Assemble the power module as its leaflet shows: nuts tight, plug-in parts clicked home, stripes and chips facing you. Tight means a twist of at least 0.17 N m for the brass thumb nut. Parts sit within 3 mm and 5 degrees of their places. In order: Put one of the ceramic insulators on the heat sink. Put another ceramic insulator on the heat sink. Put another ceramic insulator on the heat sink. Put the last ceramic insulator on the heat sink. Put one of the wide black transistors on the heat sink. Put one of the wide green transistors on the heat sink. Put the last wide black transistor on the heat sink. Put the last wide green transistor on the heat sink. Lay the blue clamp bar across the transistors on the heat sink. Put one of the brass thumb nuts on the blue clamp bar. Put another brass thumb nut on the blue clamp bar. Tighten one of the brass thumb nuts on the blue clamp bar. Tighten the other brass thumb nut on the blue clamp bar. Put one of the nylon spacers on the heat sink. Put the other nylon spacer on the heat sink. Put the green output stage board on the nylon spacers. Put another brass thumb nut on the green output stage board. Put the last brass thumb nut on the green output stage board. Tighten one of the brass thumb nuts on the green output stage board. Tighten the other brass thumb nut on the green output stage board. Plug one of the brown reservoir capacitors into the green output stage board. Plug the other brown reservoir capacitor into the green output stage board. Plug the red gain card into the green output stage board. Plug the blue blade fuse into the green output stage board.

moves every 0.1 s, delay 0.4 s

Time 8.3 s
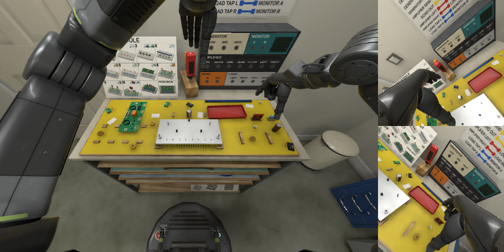C553 R566572331500600500483500599074t515488623i516605624m505548594r488549601l475557603e629559267 L510537343500600500500500400096t515512623i521394624m504394625r487393622l472396602e444531308 E500545

Rr500500498l501500498
R496500501t500504501i500491502r500501497l500501496 L496501499500502500500
R488505506500502500500 L487506500500507500500e481503500
R478511514501504500500t500504501l500500498 L476513502500514500500e460506498
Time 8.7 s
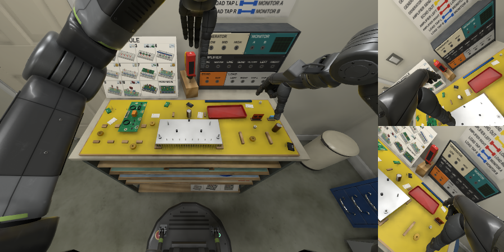C553 R566572331500600500483500599072t515488623i515605624m506543576r490540570l479538564e629559267 L510537343500600500500500400096t515512623i521394624m504394625r487393622l472396602e444531308 E500545

R466518522501505499500t500506501i500499500 L463520503500521500500e441508493
R459522527501506499500t500512502i500490501m500500498r500500498l500500499 L455526503500526499500e433515488
R456524529502507500500t500503500i500499500m500500499r500500499l501500500 L451528503499528499500e435524484
R457524528502508500500t500506501i500494501 L452528503499529500500
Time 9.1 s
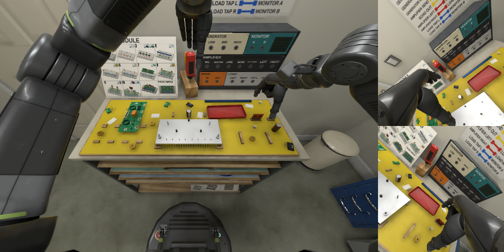C553 R563573333500600500485500599064t515491624i515597626m506544575r490540567l479539560e627560269 L507538343499600500493500400096t515512623i521394624m504394625r487393622l472396602e440532308 E500545

R458524528502508500500t500497499i500505499m500500501r500500501 L454527503500529500500
R458524528502507500500 L454528503500528499500
R458525528502507500500t500497499 L453528504500528499500
R459526528502507500500 L452528504500529500500
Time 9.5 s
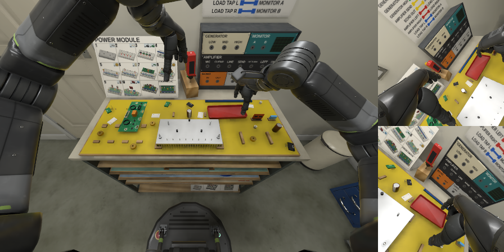C553 R547583344500600502494498600054t515499625i515592626m506544573r490540565l479539559e616565284 L489549345500600500457500410096t515512623i521394624m504394625r487393622l472396602e415538303 E500545

R461528527502507501500 L453528504500529500500
R467529522502506501500e465510512 L454527504500528500500
R480528514502504500500 L455527504500528501500
R492522506 L455527503501529501500
